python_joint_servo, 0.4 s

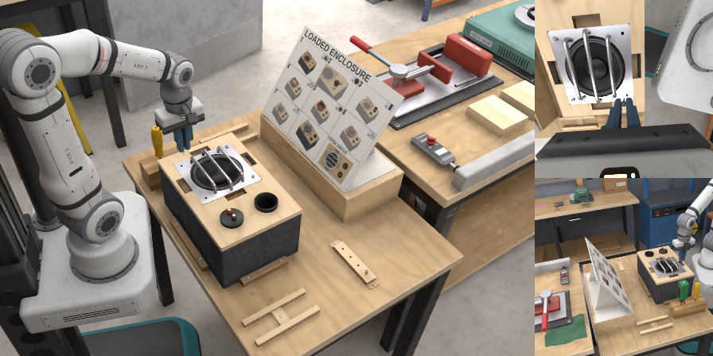R joints -39 -11 135 0 56 109, 286 184 249, 0 -1 -100, -94 -35 0, 8. Torso joints 478. Base. Camera 249 -859 1143, 17 69 -70, 98 -22 2
arm.servo_j([-0.687, -0.184, 2.351, -0.008, 0.974, 1.906])
arm.gripper.move(0.008)
torso.move(0.478)
base.move(0.000, 0.000, 0.000)

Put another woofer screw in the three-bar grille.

arm.servo_j([-0.728, -0.140, 2.410, -0.002, 0.872, 1.945])
arm.gripper.move(0.000)
